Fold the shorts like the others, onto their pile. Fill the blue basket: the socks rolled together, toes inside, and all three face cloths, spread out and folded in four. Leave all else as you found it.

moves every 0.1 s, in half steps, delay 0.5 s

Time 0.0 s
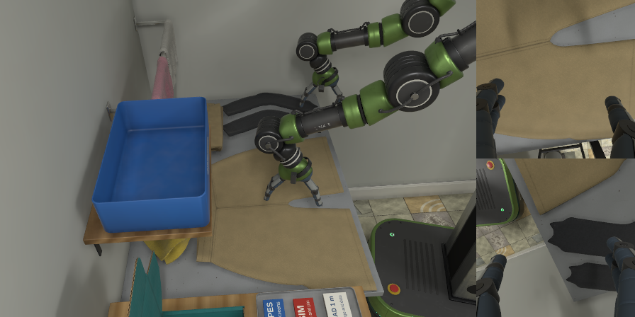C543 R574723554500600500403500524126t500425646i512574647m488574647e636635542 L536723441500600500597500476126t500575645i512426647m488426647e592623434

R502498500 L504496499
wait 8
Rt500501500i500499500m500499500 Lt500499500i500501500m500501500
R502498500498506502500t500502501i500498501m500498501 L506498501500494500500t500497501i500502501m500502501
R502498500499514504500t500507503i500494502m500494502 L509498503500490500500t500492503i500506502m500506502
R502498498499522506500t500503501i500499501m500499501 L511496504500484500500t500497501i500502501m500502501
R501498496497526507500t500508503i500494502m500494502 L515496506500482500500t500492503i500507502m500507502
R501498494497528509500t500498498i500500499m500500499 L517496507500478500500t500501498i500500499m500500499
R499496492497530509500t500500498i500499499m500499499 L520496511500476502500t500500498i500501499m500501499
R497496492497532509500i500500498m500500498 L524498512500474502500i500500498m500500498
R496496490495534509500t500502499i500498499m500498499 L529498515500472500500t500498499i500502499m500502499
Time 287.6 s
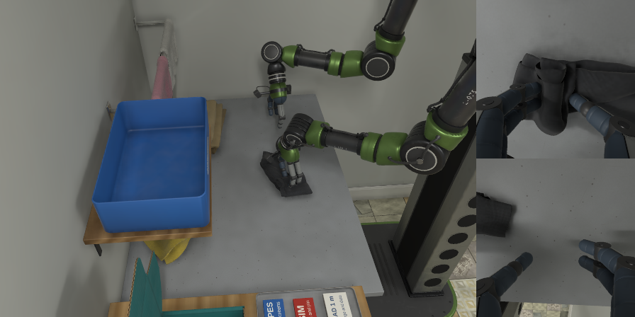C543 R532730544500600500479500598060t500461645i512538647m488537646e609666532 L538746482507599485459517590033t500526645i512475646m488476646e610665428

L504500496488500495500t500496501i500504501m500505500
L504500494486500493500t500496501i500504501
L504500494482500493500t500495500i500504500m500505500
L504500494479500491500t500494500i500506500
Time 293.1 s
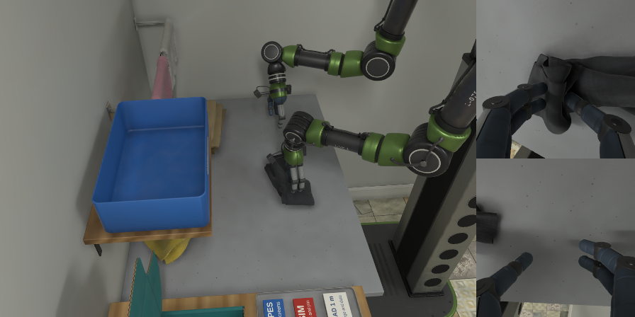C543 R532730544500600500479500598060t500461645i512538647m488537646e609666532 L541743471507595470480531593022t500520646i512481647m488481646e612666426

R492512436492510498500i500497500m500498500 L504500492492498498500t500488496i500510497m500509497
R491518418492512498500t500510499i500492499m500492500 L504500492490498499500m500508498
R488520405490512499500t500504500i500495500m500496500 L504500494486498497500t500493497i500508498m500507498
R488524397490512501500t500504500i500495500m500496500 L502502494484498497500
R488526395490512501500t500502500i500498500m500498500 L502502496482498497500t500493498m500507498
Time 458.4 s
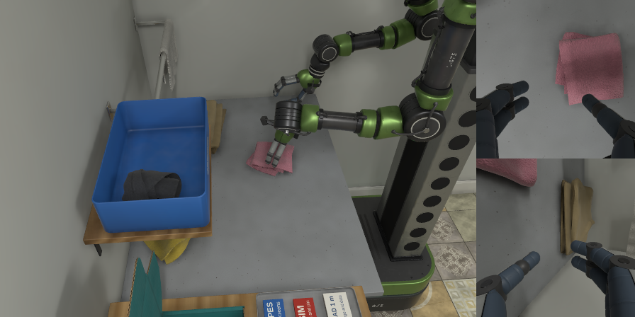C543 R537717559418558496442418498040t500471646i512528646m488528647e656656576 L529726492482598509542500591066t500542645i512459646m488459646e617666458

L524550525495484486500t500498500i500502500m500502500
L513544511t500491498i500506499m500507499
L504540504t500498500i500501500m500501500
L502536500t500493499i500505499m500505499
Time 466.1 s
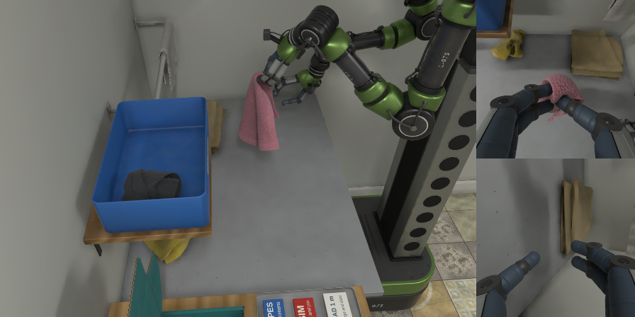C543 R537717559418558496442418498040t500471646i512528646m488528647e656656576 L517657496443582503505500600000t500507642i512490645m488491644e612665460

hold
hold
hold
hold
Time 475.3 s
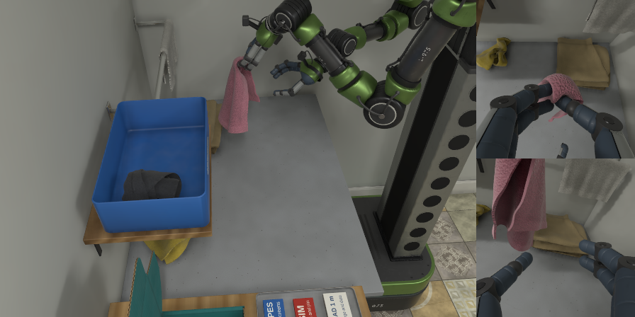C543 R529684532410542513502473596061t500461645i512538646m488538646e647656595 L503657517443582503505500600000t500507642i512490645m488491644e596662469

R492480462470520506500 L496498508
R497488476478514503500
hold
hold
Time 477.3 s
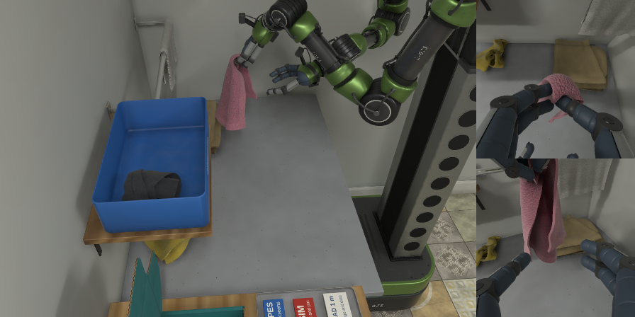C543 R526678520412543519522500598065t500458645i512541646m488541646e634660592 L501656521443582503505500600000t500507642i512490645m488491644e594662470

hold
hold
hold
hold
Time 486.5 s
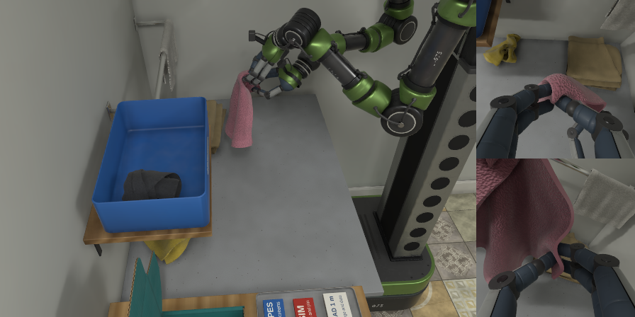C543 R511684526406534506490456589000t500494641i512507644m488506644e636662581 L507662503442581501501500600000t500507642i512490645m488491644e608665462

R506488504522484501500 L511508487
R506488502520484501500 L509506487
R506490502520484501500 L511506489500498502500
R506488502522484501500 L511506487
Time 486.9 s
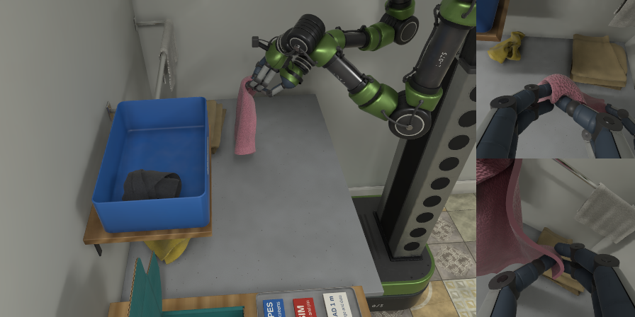C543 R512682527406533500480442579000t500494641i512507644m488506644e637662580 L509664498442581500500500600000t500507642i512490645m488491644e612665460

R506488504522484503500 L513508487
R506486504522484503500 L511508487
R506488504522484501500 L511508489
R506488502522484501500 L511508489500498502500
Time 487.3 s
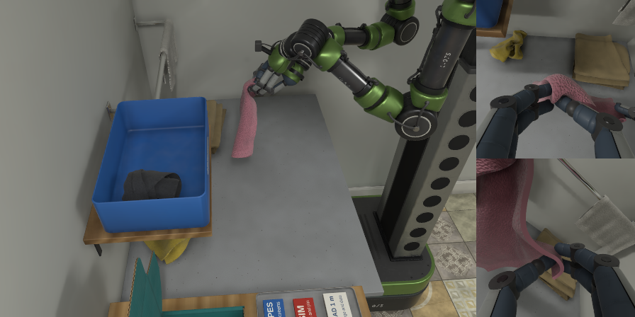C543 R513680527406533496473433569000t500494641i512507644m488506644e637662580 L511665496441581500500500600000t500507642i512490645m488491644e615666459

R506486502524484501500 L511508489
R506486502524484501500 L511506489
R506486502522484501500 L511506491
R506488502522484501500 L511506491
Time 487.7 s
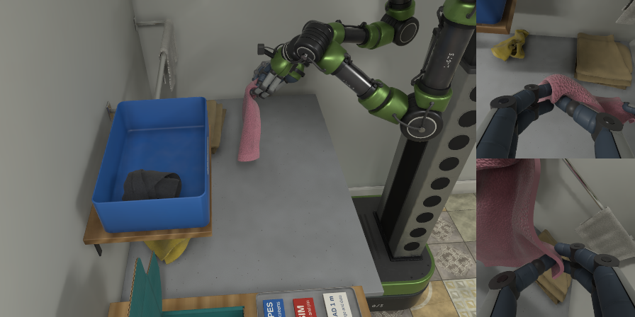C543 R513679528406533491468424557000t500494641i512507644m488506644e637662579 L512667494441580500499500600000t500507642i512490645m488491644e618666458

R506486502522484503500 L511508491
R506484504528480502500 L513508489498498502500
R508482504532478502500 L515510489
R508482504536476502500 L515510489
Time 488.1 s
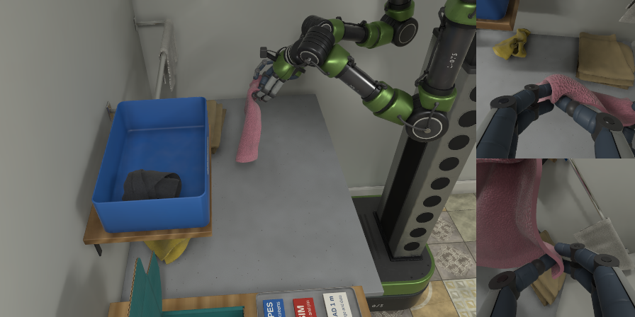C543 R514677528407534487464418544000t500494641i512507644m488506644e635663578 L514668493440580499498499600000t500507642i512490645m488491644e621666458

R508482502534476502500 L513508489500498502500
R506486502532476500500 L509506491
R504490502528480500500 L508504494
hold
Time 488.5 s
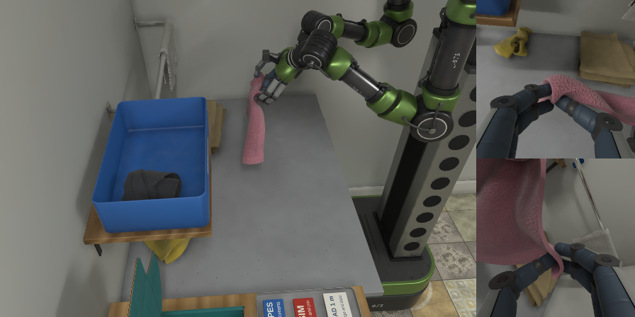C543 R515675528408535482461413528000t500494641i512507644m488506644e634663578 L515670491440580499498500600000t500507642i512490645m488491644e624666457

R502496500510494501500
R502498500
hold
hold
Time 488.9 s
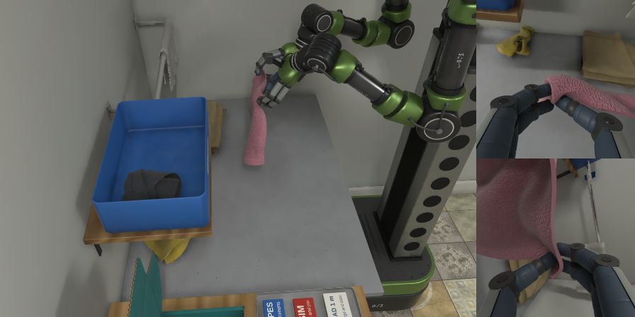C543 R516672528411539477459409506000t500494641i512507644m488506644e632664576 L517671489439579498497500600000t500507642i512490645m488491644e627665456

L502500500500500502500
hold
R510500501500500498500 L510500499500500500500
R522502501500500496500 L520500499
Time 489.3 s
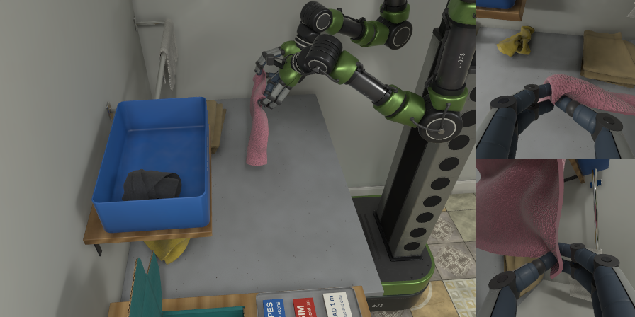C543 R516672528412540476459409499000t500494641i512507644m488506644e631664576 L517671489439579498496500600000t500507642i512490645m488491644e627665456

R542504501500500494500 L540502500500500498500
R560508502500500492500 L556506499
R578512505502500492500 L574510499500500498500
R588514505501498490500 L584512499500500496500
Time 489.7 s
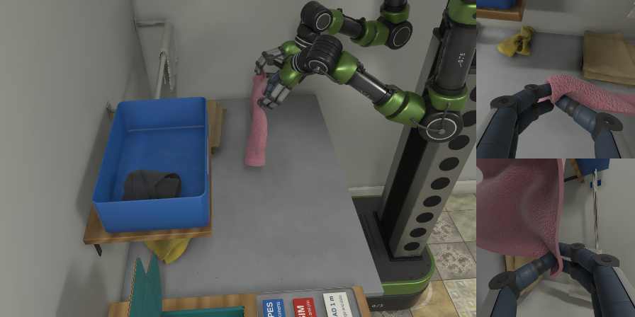C543 R516672528411540476459409499000t500494641i512507644m488506644e631664576 L517672489439579498496500600000t500507642i512490645m488491644e628665456

R592518504501498490500 L588514501
R590520502499500490500 L586516501500500496500
R586524503499500488500 L584522501500500494500
R584528503499500486500 L582526501502500492500
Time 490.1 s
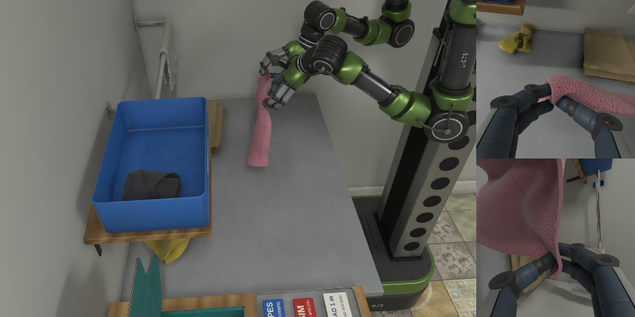C543 R522673529413543476456410499000t500494641i512507644m488506644e636662580 L523672489439580498496500600000t500507642i512490645m488491644e635664454

R574532503501500484500 L574532501502500492500
R562536502501500484500 L562536502502500492500
R542538501501500488500 L542540501500500492500
R520538501501500490500 L522540501500500492500
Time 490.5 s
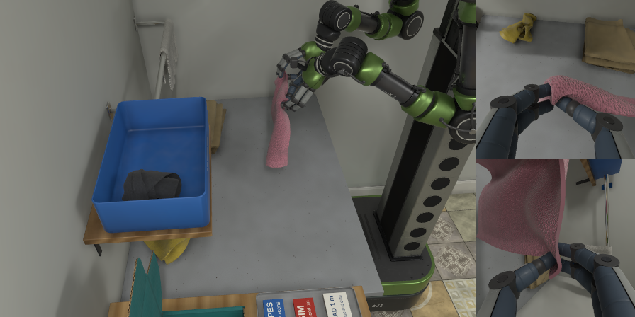C543 R537676529415548476451413498000t500494641i512507644m488506644e645658589 L537675489441581498496500600000t500507642i512490645m488491645e649660449

R504538500500498492500 L504540500500500492500
R494538500500498492500 L494538500502500492500
R486542499500500492500 L484542499502500492500
R478548499501500490500 L478546499502500492500
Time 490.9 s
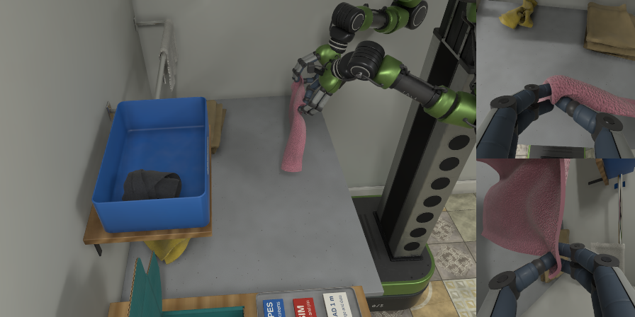C543 R548682530420554476444417498000t500494641i512507644m488506644e648655597 L548680489445583498496500600000t500507642i512490645m488491645e658656443

R464554498501500490500 L466554498499500490500
R452558499501500488500 L452560497499500490500
R438562498499500488500 L436564498499500490500
R428566496499500486500 L426566497501500490500
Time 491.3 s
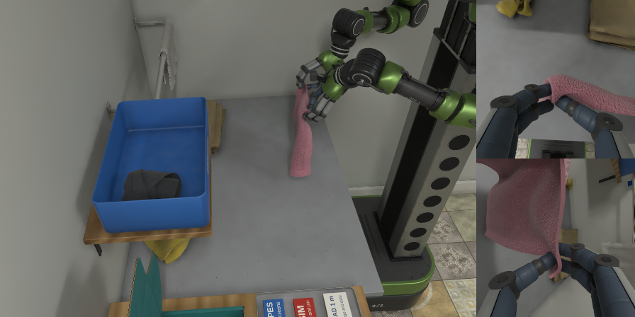C543 R549688530422558476441420498000t500494641i512507644m488506644e649655595 L550686489448586498496500600000t500507642i512490645m488491645e658656444

R420568497501500486500 L420568497501500488500
R416568497501500486500 L418568497501500488500
R418566497501500488500 L418566497501500488500
R420564497501500488500 L420564497501500488500
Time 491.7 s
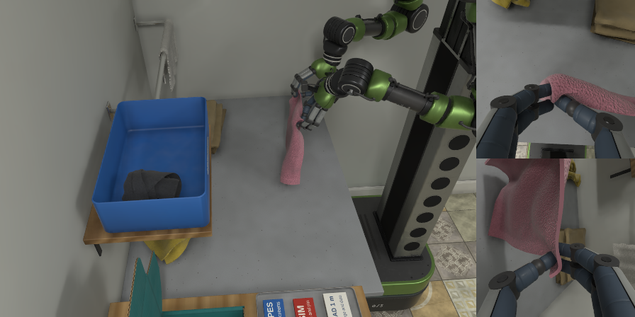C543 R544697530426563476436423497000t500494641i512507644m488506644e645659587 L544695489453588498496500600000t500507642i512490645m488491645e651659449

R424564497501500488500 L424564497499500488500
R426564497501500488500 L426564497499500488500
R424564497501500488500i500489495 L424566497499500488500
R422566497501500486500 L420566497501500488500
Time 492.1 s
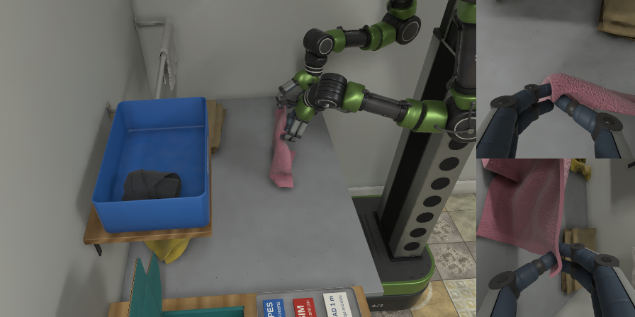C543 R531708529431568476430428497000t500494641i512507644m488506644e634663577 L531707489459591499496500600000t500507642i512490645m488491645e637664454

R420568497499500486500 L418568497501500488500
R418568497499500486500 L418568497501500488500
R420566497501500488500 L420566497501500486500
R424562497501500488500 L424562497501500486500
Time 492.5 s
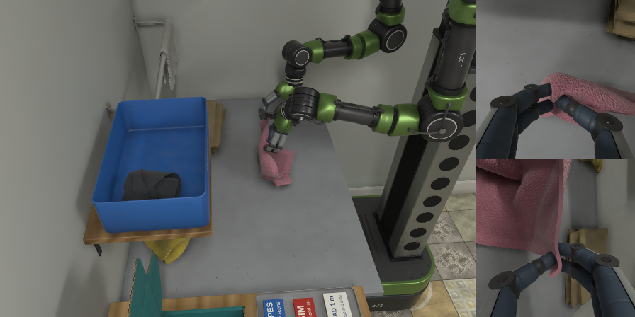C543 R518719528436573476426433497000t500494641i512507644m488506644e620666571 L519717488465594499496500600000t500507642i512490645m488491645e622666458

R434554498501500488500 L432554498501500488500
R442546498501500490500 L442548498499500490500
R456536499501500490500 L456536499499500490500
R468524500500500492500 L468526500500500492500
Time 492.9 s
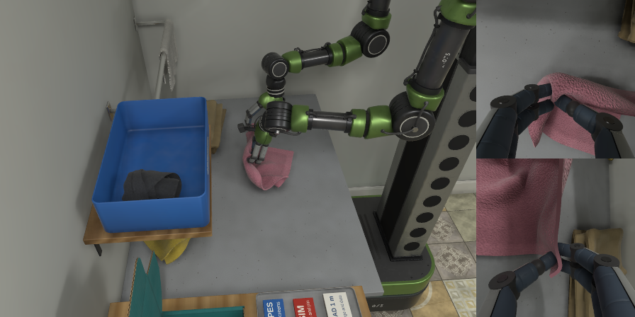C543 R505730528441577476421439497000t500494641i512507644m488506644e603665565 L505729488472596499496500600000t500507642i512490645m488491645e604665460

R482514499500500494500 L482514499502500494500
hold
hold
L502498500
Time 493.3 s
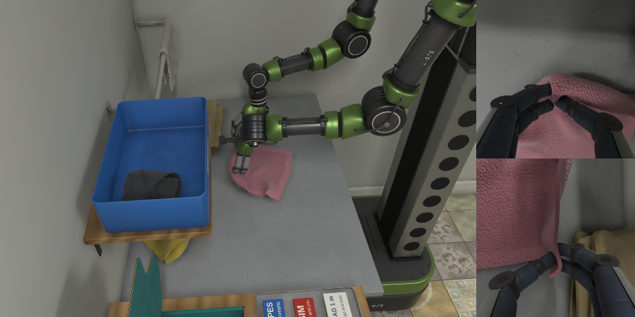C543 R494740527447581477417444496000t500494641i512507644m488506644e589662561 L494738487479598499496500600000t500507642i512490645m488491645e588661461

hold
hold
hold
hold
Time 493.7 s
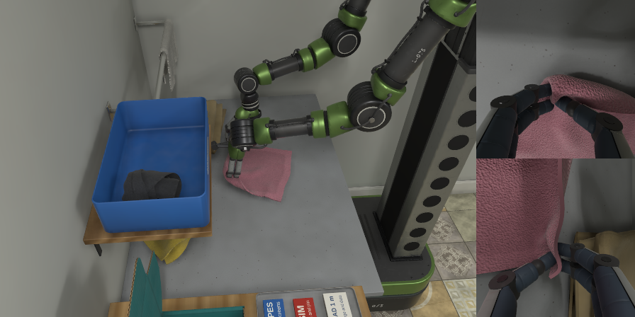C543 R491742527449583477415447496000t500494641i512507644m488506644e584660560 L491741487483599500496499600000t500507642i512490645m488491645e583659462

R500498502
hold
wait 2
R506488500498502502500 L504488500498502502500
R510476497496506504500 L506476498498506504500
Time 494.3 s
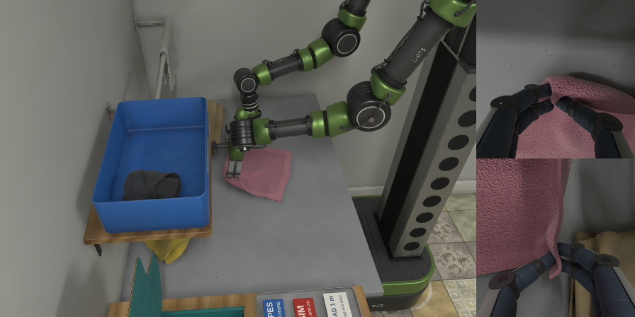C543 R490742527449583477415447496000t500494641i512507644m488506644e584660560 L491741487483599500496499600000t500507642i512490645m488491645e583659462

R520456495494508506500 L510458495500508506500
R527444490495508508500 L514446493500510508500
R533438490495508508500 L515442491501510510500
R537442490495508508500 L519446489501512510500
R541452489493510508500 L523456489500512508500
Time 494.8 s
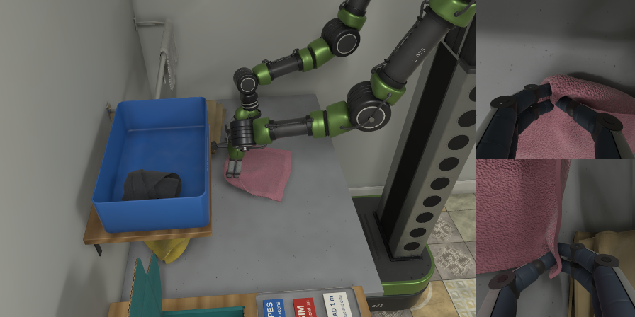C543 R490742527449583477415447497000t500494641i512507644m488506644e585661561 L491740487482598500497500600000t500507642i512490645m488491645e584659462

R545464489493508508500 L527466490500510506500
R551472489493508510500 L537474490500510506500
R557476488493508510500 L543476489500510506500
R564478490493508510500 L551480489500510506500
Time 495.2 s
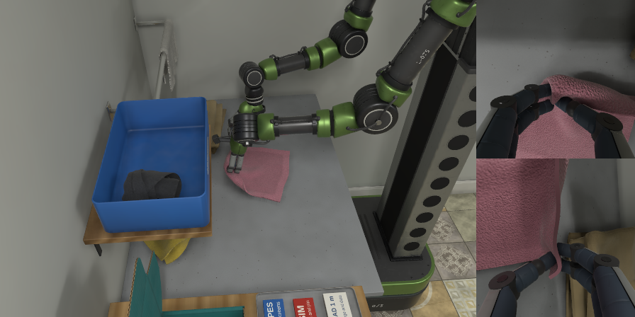C543 R494733526444580477418443502000t500494641i512507644m488506644e594663563 L493732486478598501502500600000t500507642i512490645m488491645e590661460

R568480490495508510500 L555482489500508506500
R568486490495506508500 L555488489500508506500
R564492490495506508500 L555492489500508506500
R560498490493506508500 L552498491500510502500
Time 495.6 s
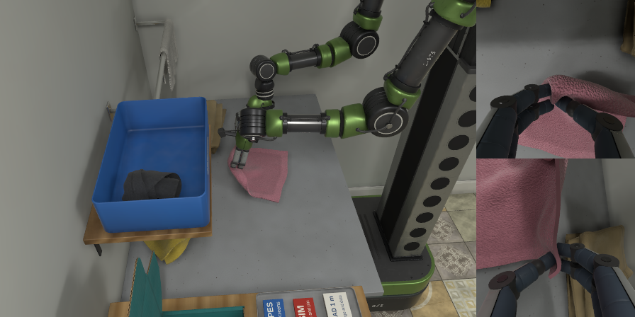C543 R501727524439576477421440509000t500494641i512507644m488506644e605665565 L497727484474597503508500600000t500507642i512490645m488492645e597663459

R557506488493506508500 L552504491500510498500
R555514489493506508500 L547514489500508496500
R555520489493506508500 L549522489498508494500
R554528491493506508500 L547528489498508494500
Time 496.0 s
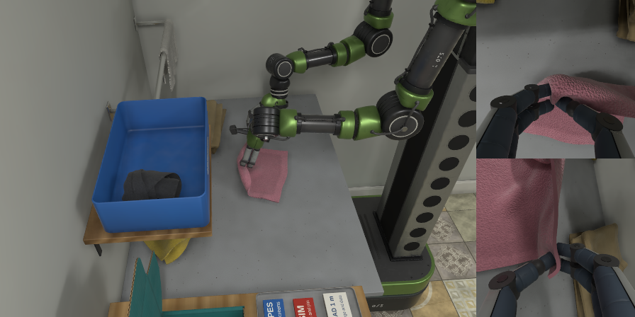C543 R512724522435572477425436514000t500494641i512507644m488506644e617666569 L505724483471596504513500599000t500507642i512490645m488492645e606665459

R554532491495506508500 L548532491498508494500
R550536491495504508500 L544536491500508494500
R546536491494504506500 L542538493500508492500
R542540493496502506500 L538540494498506492500
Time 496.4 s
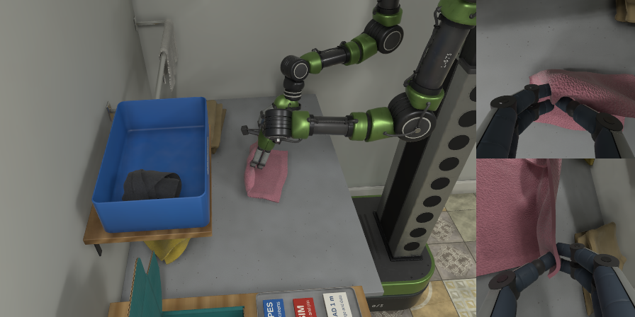C543 R521725521430568477428433519000t500494641i512507644m488506644e625665574 L513725481472596506518499598000t500507642i512490645m488492645e613666458

R540542496 L534544494498502492500
R540546496 L532548494498500492500
R536546496498500502500 L530550496498500492500
R530542496 L526544496498500492500
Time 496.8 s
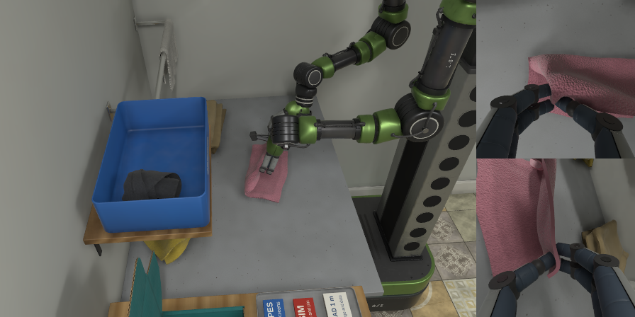C543 R529731519427564477432431523000t500494641i512507644m488506644e631664578 L521731479475597506522500597000t500507642i512490645m488492645e616666458

R524534497500500502500 L520534497498500492500
L512520497
R508510500 L506510500500500498500
hold
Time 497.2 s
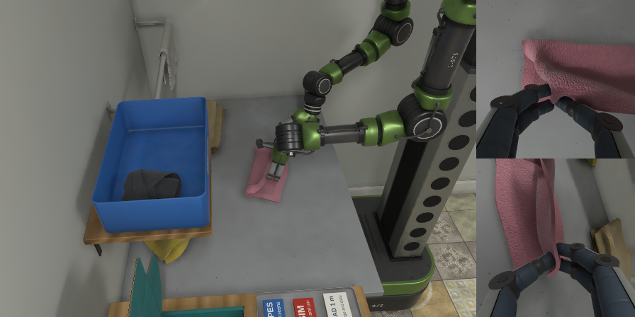C543 R535737518425562477434429525000t500494641i512507644m488506644e633663581 L526738478480598505524500597000t500507642i512490645m488492645e618666458

hold
L502498500
hold
R498494502 L498494500
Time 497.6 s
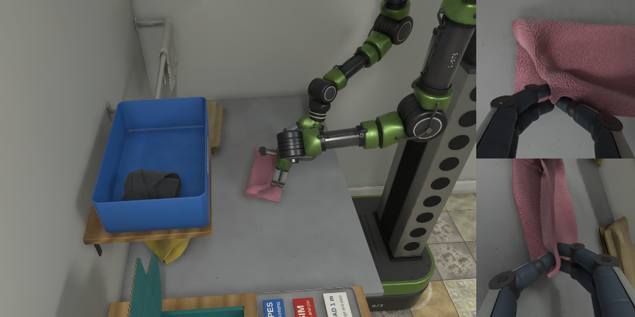C543 R538743518424561477434429525000t500494641i512507644m488506644e633663582 L529744478483599504524500597000t500507642i512490645m488492645e617666458

R490486503 L490486503500500502500
R476474505500500498500 L476472505502500506500
R462462508500500496500 L462458508502500508500
R449454511 L451450511502500508500
R441450512500500496500 L443446514503500510500
R439450514500500496500 L441446516503500510500
